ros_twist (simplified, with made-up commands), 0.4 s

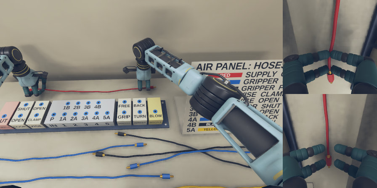R 574 -8 21, 0 0 -100, 100 6 0, 15, tips 19 -16 109, 19 16 109, -19 16 109, -19 -16 109. L 545 504 11, 0 0 -100, -100 -7 0, 0, tips 19 7 108, 19 -7 109, -19 -9 109, -19 9 109. Base. Head 0 54. Camera 127 2 573, 58 0 -81, 0 -100 0

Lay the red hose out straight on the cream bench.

right_twist: {linear: {x: -0.004, y: 0.000, z: -0.056}, angular: {x: 0.00, y: -0.02, z: 0.02}}
right_gripper: {position: 0.016}
right_thumb: {thumb_x: 0.000, thumb_y: 0.000, thumb_z: 0.000}
right_index: {index_x: 0.000, index_y: 0.000, index_z: 0.000}
right_middle: {middle_x: 0.000, middle_y: 0.000, middle_z: 0.000}
right_ring: {ring_x: 0.000, ring_y: 0.000, ring_z: 0.000}
left_twist: {linear: {x: 0.000, y: 0.000, z: 0.000}, angular: {x: 0.00, y: 0.00, z: 0.00}}
left_gripper: {position: 0.000}
left_thumb: {thumb_x: 0.000, thumb_y: 0.000, thumb_z: 0.000}
left_index: {index_x: 0.000, index_y: 0.000, index_z: 0.000}
left_middle: {middle_x: 0.000, middle_y: 0.000, middle_z: 0.000}
left_ring: {ring_x: 0.000, ring_y: 0.000, ring_z: 0.000}
cmd_vel: {linear: {x: 0.000, y: 0.000}, angular: {z: 0.000}}
head: {pan: 0.00, tilt: 0.00}
